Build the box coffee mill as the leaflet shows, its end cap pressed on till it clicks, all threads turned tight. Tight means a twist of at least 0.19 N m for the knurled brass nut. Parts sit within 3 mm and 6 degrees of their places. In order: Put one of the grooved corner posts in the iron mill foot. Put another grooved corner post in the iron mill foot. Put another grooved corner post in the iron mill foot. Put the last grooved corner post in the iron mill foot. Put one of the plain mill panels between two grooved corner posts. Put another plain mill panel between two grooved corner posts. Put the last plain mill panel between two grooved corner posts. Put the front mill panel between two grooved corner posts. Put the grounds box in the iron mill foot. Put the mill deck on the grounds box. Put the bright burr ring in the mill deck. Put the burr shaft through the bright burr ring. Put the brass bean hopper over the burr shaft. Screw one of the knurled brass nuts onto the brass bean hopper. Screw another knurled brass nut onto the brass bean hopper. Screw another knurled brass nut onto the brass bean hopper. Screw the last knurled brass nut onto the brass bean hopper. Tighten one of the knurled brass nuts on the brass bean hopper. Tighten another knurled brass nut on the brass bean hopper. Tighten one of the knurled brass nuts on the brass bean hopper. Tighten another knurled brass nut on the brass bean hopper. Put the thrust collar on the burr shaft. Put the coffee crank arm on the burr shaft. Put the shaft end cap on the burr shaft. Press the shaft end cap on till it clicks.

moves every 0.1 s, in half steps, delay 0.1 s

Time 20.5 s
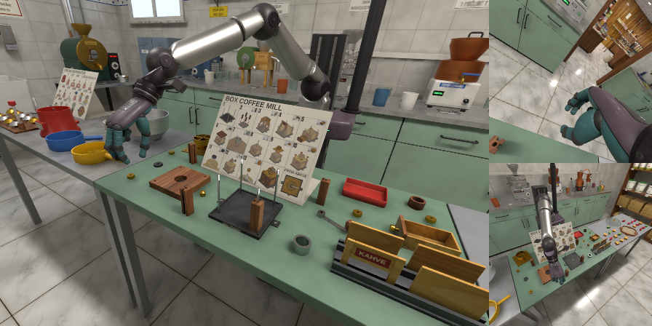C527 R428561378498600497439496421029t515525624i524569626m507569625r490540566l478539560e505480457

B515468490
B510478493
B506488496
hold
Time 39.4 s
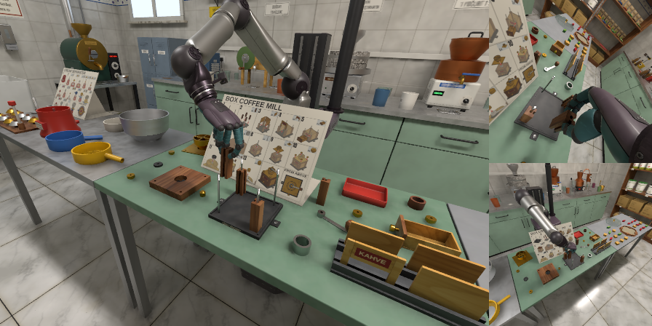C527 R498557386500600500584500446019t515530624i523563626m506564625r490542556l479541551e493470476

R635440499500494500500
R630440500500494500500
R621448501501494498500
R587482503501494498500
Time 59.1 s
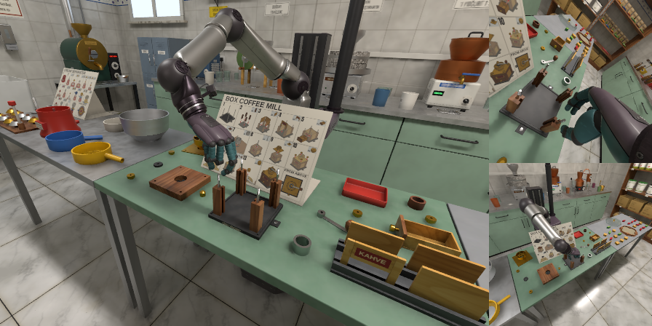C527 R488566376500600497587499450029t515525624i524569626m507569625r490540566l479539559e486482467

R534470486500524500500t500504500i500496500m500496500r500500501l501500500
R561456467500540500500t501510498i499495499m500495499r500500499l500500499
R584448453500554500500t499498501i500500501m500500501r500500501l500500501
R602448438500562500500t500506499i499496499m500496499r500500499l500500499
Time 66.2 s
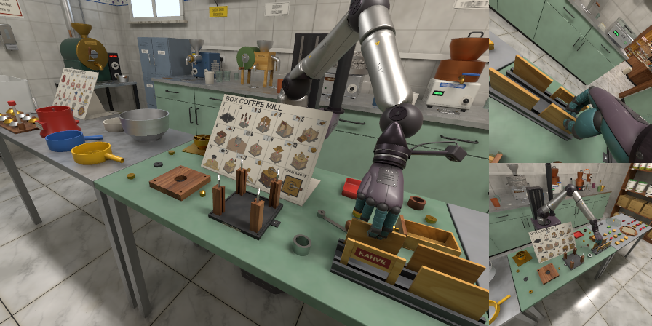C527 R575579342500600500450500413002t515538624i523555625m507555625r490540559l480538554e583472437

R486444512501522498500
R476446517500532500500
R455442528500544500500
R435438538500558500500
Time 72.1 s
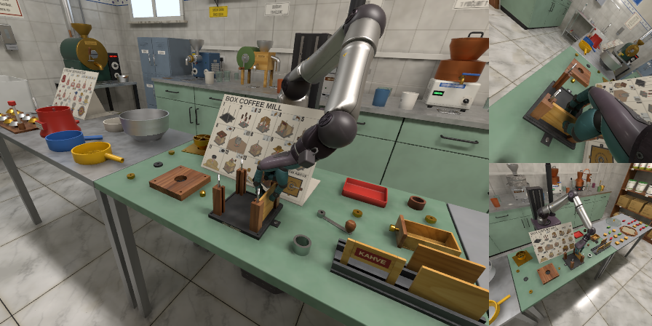C527 R520584374493600502412493546013t515533624i523561625m507561625r491540559l479538554e579482427

Rr500500504l500501504
Rt500499501r499501503
Rr500500502l500501503
Rr500500502
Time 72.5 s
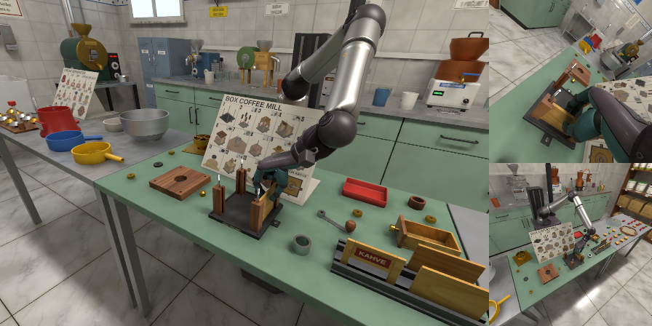C527 R520584374493600502412493546015t515532624i523562625m507562625r490540564l479539558e579482427

Rr500500502
hold
R499488502t500498500i500502500m499503500
R499468502
R501450503500498500500
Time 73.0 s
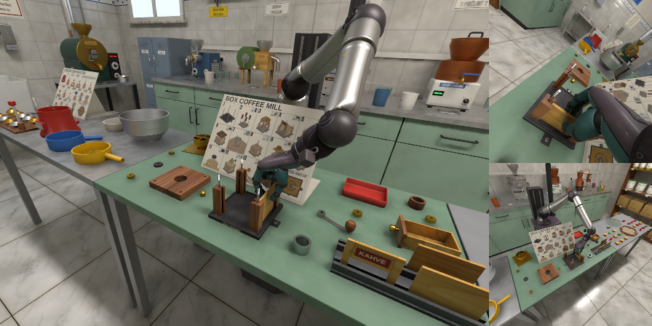C527 R520582374493600502412493546018t515530625i523563625m506564625r490540566l479539560e579481428

R504440501500494500500
R514442494500486500500
R530448486501478498500
R555456471501466498500
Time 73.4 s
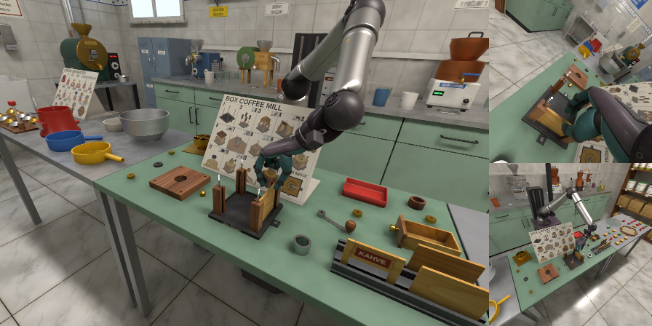C527 R522573373493600502409493540020t515530625i523564625m506565625r490540566l479539560e580476433

R584462455499454497500
R607468442499444497500
R622474434499438497500
R627478431501434498500
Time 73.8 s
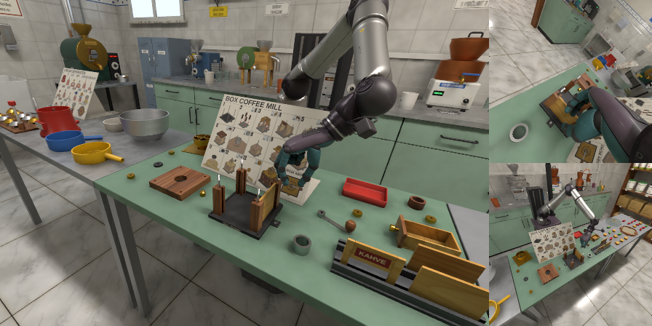C527 R539567363494600500401494510020t515530625i523564625m506565625r490540566l479539560e585472438

R630484428499432496500
R630486428499432496500
R630490428501432496500
R632494429501434498500
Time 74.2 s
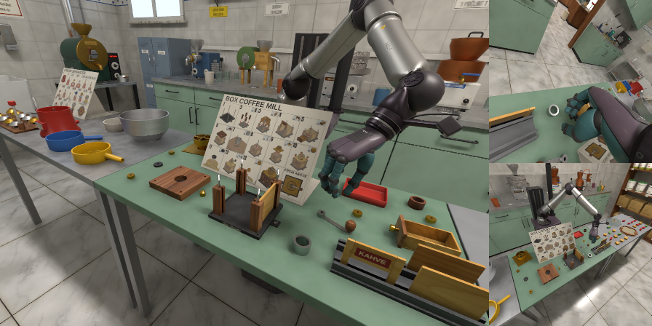C527 R562564350497600499405496469020t515530625i523564625m506565625r490540566l479539560e589472440

R632496429501434496500
R629502430501434496500
R622504432501436496500
R607508440501444498500
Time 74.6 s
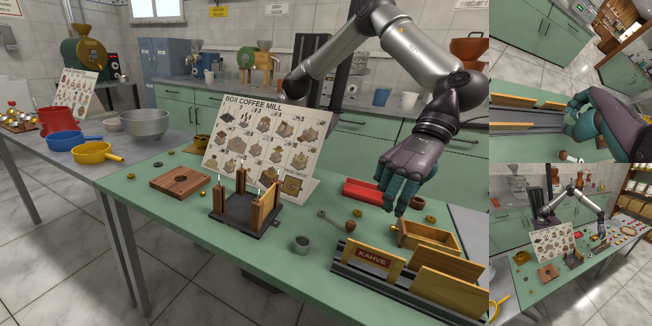C527 R585565337498600499424498434020t515530625i523564625m506565625r490540566l479539560e590476437

R587512450501454498500
R568518463499462497500
R553524473499468497500
R538532481499476497500
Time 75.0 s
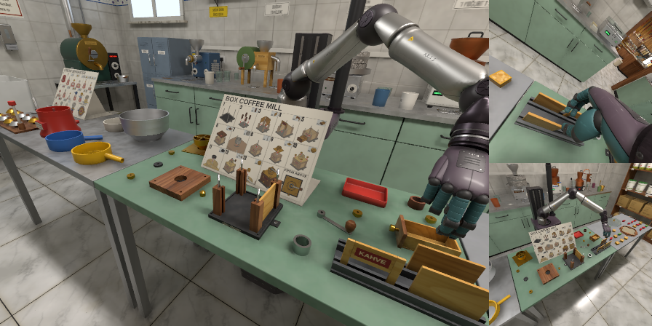C527 R599568329499600500444499417020t515530625i523564625m506565625r490540566l479539560e591482433

R523542488501482498500
R510540495501488498500
R504524499
hold
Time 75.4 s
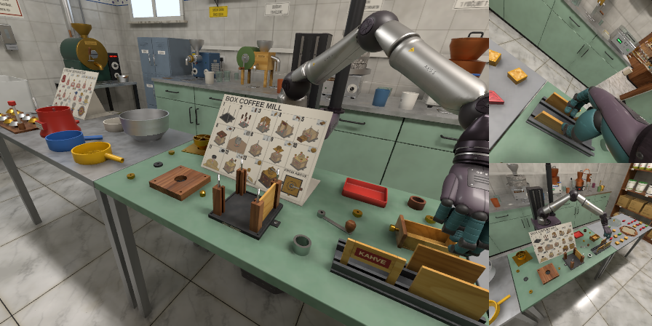C527 R602574327500600500451500413020t515530625i523564625m506565625r490540566l479539560e591485430

hold
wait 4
R501518504
R501538504
R501554504
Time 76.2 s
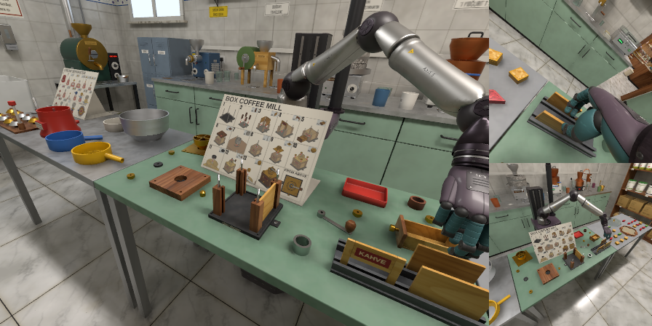C527 R602576327500600500451500413020t515530625i523564625m506565625r490540566l479539560e591487430

R499552504
R499534504
R499516504
hold
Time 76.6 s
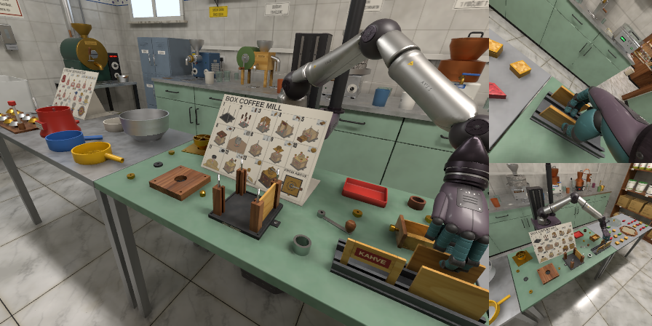C527 R602584327500600500451500413020t515530625i523564625m506565625r490540566l479539560e593490429

hold
hold
Rt500506500i500496500m500495500
hold
Rt500506500i500496500m500495500
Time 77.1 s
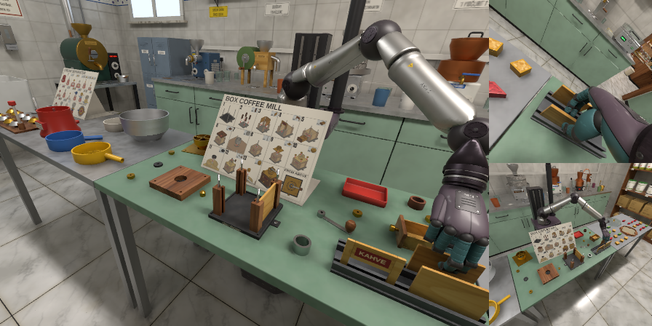C527 R602585327500600500451500413013t515533625i523561625m506561625r490540566l479539560e593490429

Rt500504500i500496500m500495500
Ri500496500
Rt501507497i500497499m500497498r500500499
Rt500501500i500498500m500499500r499500500
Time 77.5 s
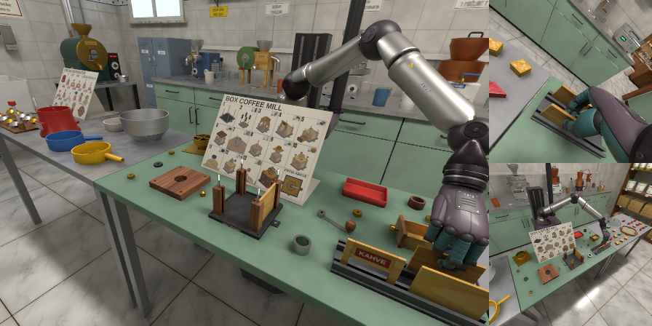C527 R602585327500600500451500413005t515537624i523557625m506557625r490540566l479539560e593490429

Rr500500501
Rt500502500i500499500m500498500r500500501
Rt501509497i499497499m500496498r500500498l500500498
Rt501512495i499496498m500495497r500500497l501500497
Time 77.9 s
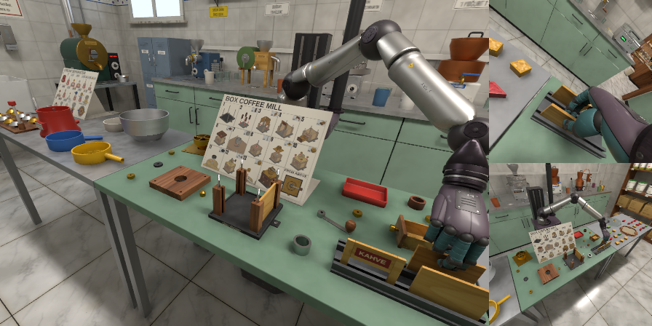C527 R602585327500600500451500413004t515538624i523557625m506556625r490540566l479539559e593490429

Rt501508497i500497499m500497498
Rt500506498m500496499r500500497l501501497
Rt501508498i500496499m500496499r500500497
Rl502497501
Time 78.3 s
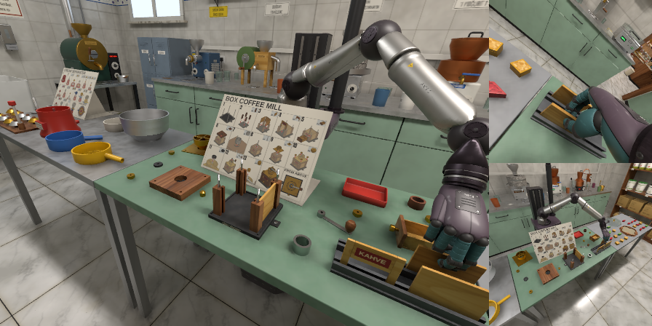C527 R602585327500600500451500413003t515539624i524556625m506556625r490540562l479540556e593490429

Rl502497501
hold
hold
Rl501499501
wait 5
R499484502
R499472502
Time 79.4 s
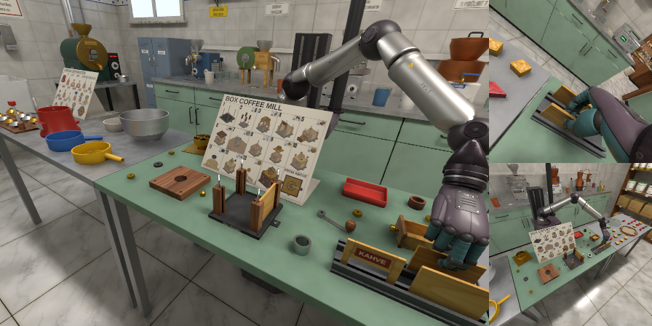C527 R602584327500600500451500413002t515539624i524556625m506556625r490540561l481536557e593490429

R499460502
R499460504
R496462507500502500500
R491464510500504500500
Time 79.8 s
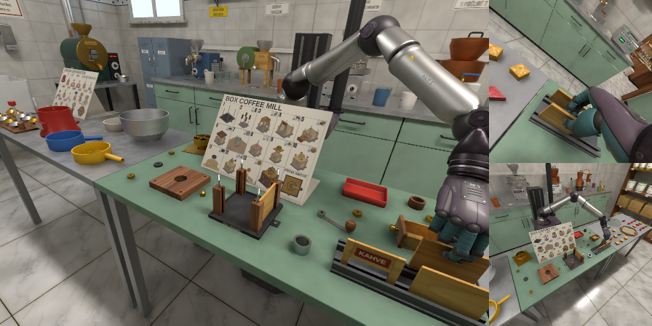C527 R602578327500600500451500413002t516539624i524556625m506556625r490540561l481536557e592487430

R481468515500506500500
R473472519500508500500
R455470528500512500500
R437468539500518500500
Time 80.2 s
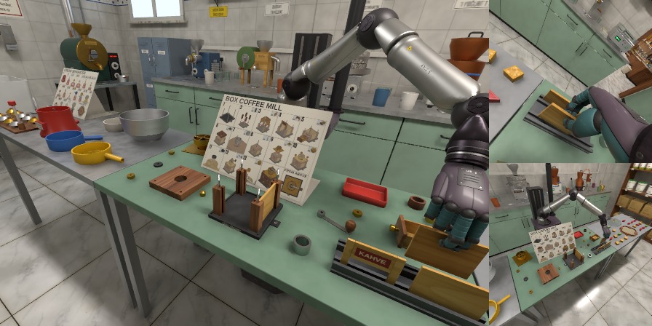C527 R598573330500600500447500415002t516539624i524556625m506556625r490540561l481536557e590482433

R412462552500526500500e480448531
R395460561500534500500e476444536
R380458567499542502500e475446538
R375458569501546503500e478452537
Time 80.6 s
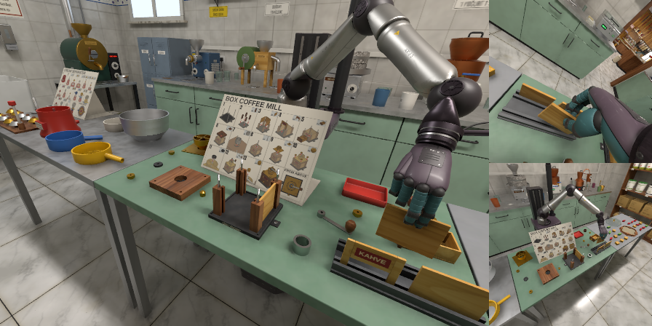C527 R581566339500600499432500426002t516539624i524556625m506556625r490540561l481536557e587472439

R373458569502550501500
R373458569502550501500
R373458569500552500500
R373458569500552500500
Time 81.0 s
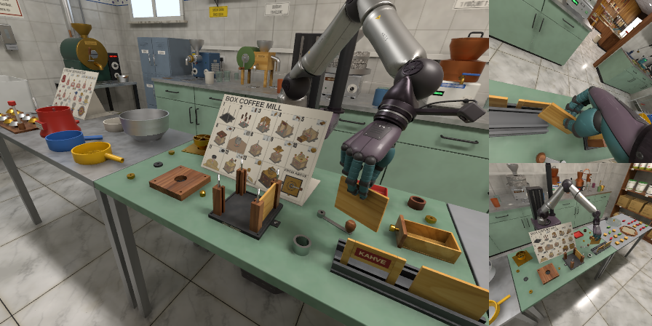C527 R559559351500600500413500450002t516539624i524556625m506556625r490540561l481536557e582464445

R373458569500554500500
R373460569502554501500
R373462569502554501500
R375464569500556500500
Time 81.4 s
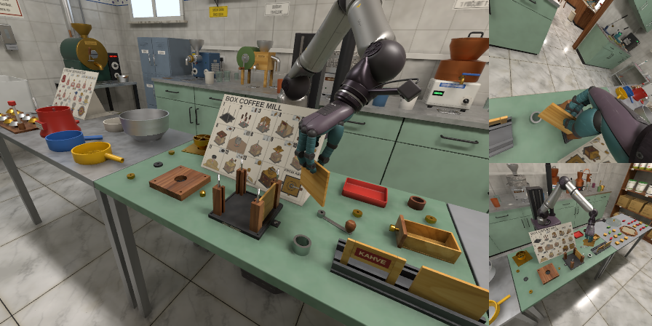C527 R537553363500600500402500480002t516539624i524556625m506556625r490540561l481536557e577460449

R374466573500558500500
R376468574499558502500
R383472572502554501500
R393480567502550501500
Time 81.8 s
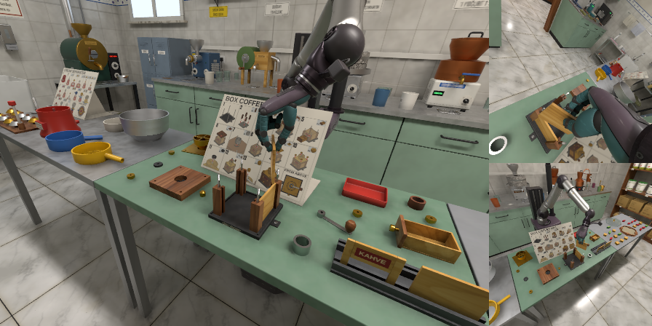C527 R515547375500600499401500515002t516539624i524556625m506556625r490540561l481536557e572458449

R416488553500540500500
R437494541500530500500
R456498532500522500500
R464500528500518500500
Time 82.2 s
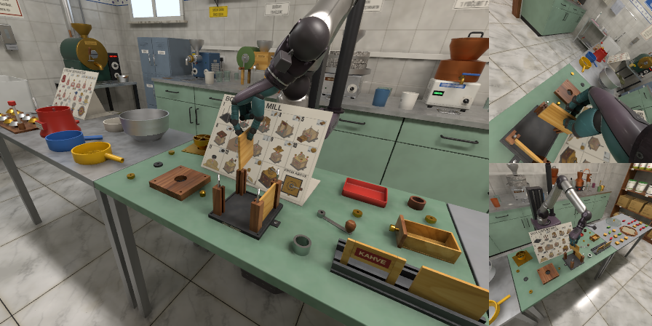C527 R502546383500600500406500535002t516539624i524556625m506556625r490540561l481536557e568459448

R469504526499516502500
R469506524499516502500
R470512522500516500500
R473518519500514500500
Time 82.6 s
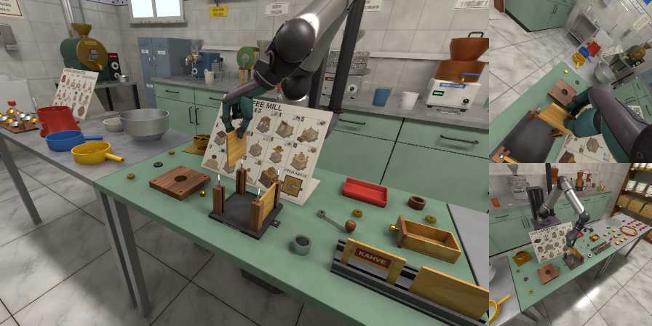C527 R497547387500600500410500545002t516539624i524556625m506556625r490540561l481536557e567460446

R481530515500512500500
R488542511500508500500
R496552507
R499554504
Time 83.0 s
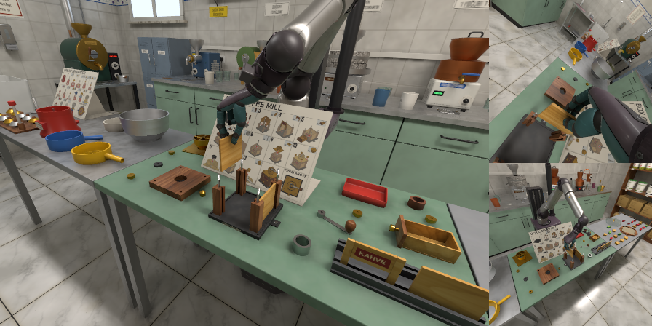C527 R495554389500600500413500550002t516539624i524556625m506556625r490540561l481536557e566462442

R499540504
hold
hold
hold
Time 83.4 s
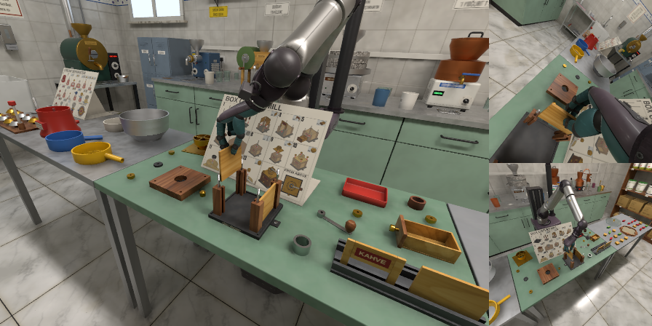C527 R494559389500600500413500550002t516539624i524556625m506556625r490540561l481536557e566464440

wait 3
R502504501503500503500
R504510501504500506500
R504516499506500508500
R504516501504500508500
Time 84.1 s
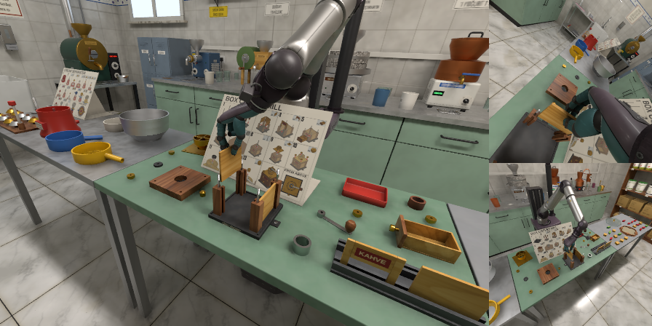C527 R495560389498600502413497550002t516539624i524556625m506556625r490540561l481536557e568466438

R502514501
R499512502
R499510504
hold
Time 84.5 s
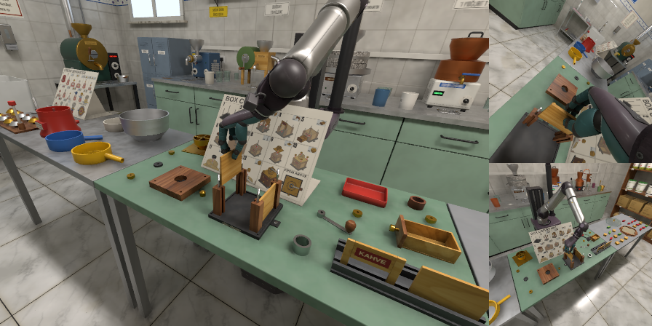C527 R495563388495600503413494549002t516539624i524556625m506556625r490540561l481536557e569468436

hold
hold
R499522502
R499546502
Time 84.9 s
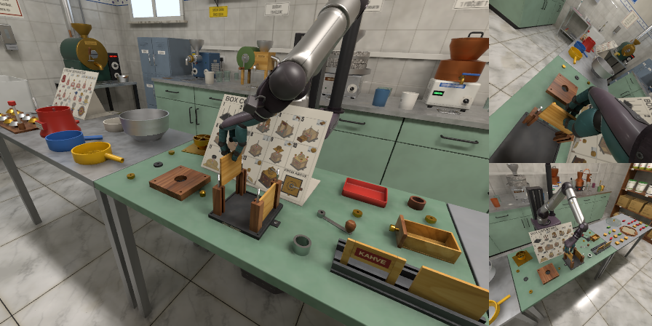C527 R495564388495600503413494549002t516539624i524556625m506556625r490540561l481536557e569468436

R499570502
R499576502
R499570504
R499560504
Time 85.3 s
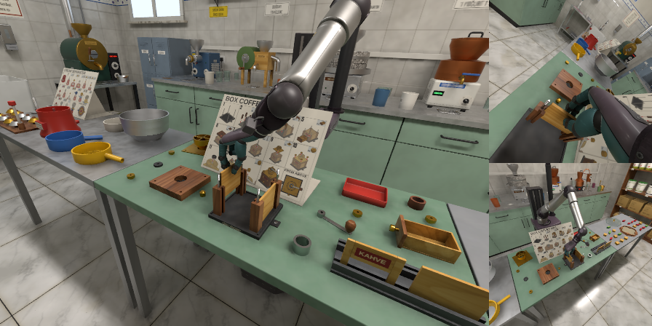C527 R495577388495600503413494549002t516539624i524556625m506556625r490540561l481536557e569474430

R499544504
R499532502
R499516502
hold
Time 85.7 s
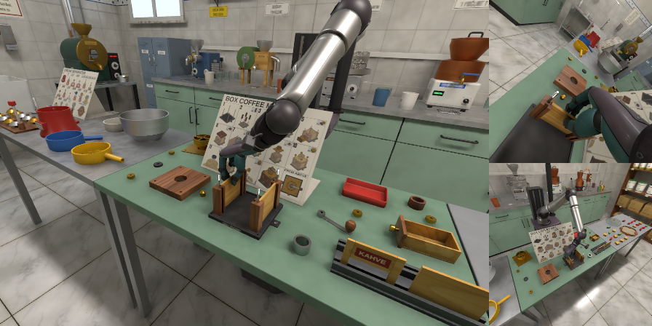C527 R495584388495600503413494549002t516539624i524556625m506556625r490540561l481536557e569478427

hold
Rt501506498i499497499m500497499l499500500
Rt500502500i500499500m500499500l499500500
Rt500499500i500501500m500501500l501500500
Rt500497500i500503500m500503500l501500500
Rt500495500i500505500m500505500
Rt500493500i500506500m500506500r500500502l500501501
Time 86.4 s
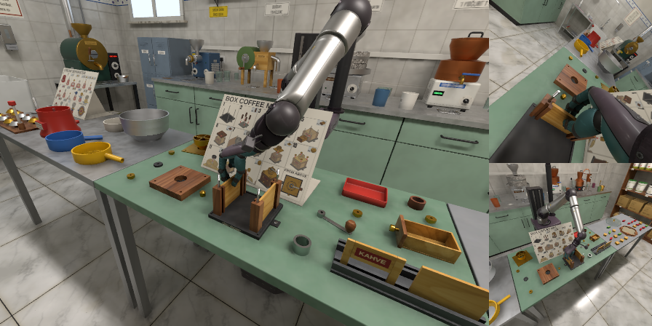C527 R495584388495600503413494549008t515536624i524559625m507559626r490540561l480536557e569478427

Rt500495500i500503500m500504500l500501500
hold
Rr500500502l500501500
Rr500500502
Rr500500502
Rm500499500r500500502l500501501
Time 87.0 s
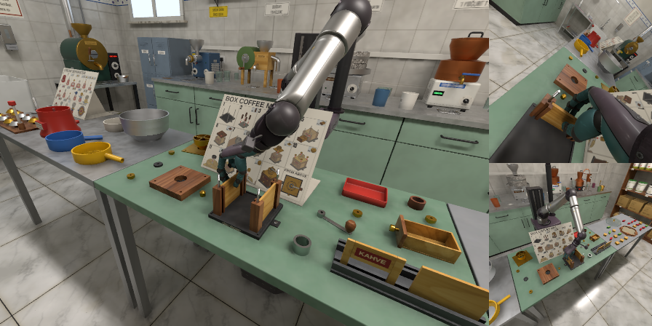C527 R495584388495600503413494549016t515531624i524562625m507563626r490540565l479538558e569478427

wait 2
R499474502l500501501
R499446502
R499412502
R501396504
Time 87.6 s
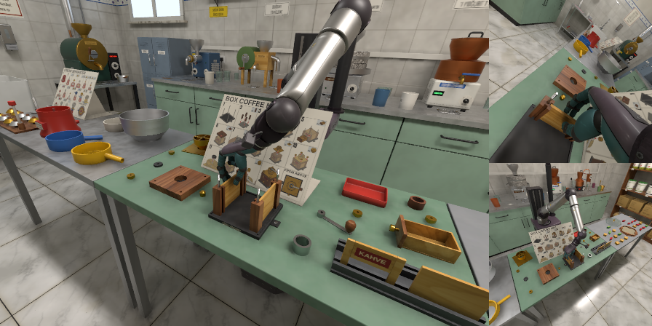C527 R495578388495600503413494549016t515531624i524562625m507562626r490540566l479539559e569474431

R499400504
R499420504
R499454502
R499478502
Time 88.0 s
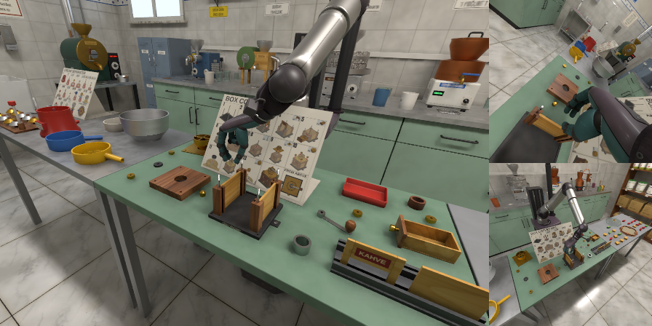C527 R495562389495600503413494549016t515531624i524562625m507562626r490540566l479539559e569467437

hold
hold
hold
B500501500
B497505502
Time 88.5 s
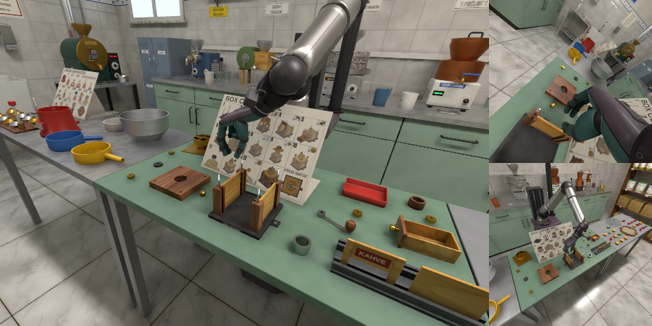C527 R495561388495600503413494549016t515531624i524562625m507562626r490540566l479539559e569467437

B493514505
B488525508
B483535511
B478544514
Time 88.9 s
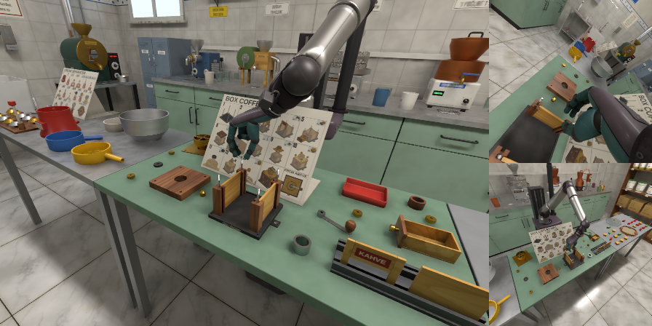C527 R508561387495600503412494548016t515531624i524562625m507562626r490540566l479539559e581467437

B474550516
B471556518
B470559519
B469561520
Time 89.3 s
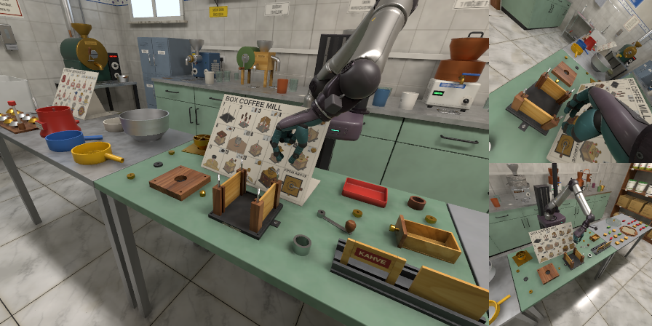C527 R540561383495600503410494543016t515531624i524562625m507562626r490540566l479539559e610467437

B469561520
B470559519
B472555518
B475549516
